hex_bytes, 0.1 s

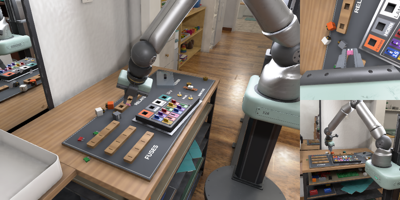R -76 417 728, -26 91 33, 95 30 -7, 17. Base. Camera 521, 0 49 87, 100 0 0

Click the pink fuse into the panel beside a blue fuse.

83A8BF7CE7FA74587DFFF800800800
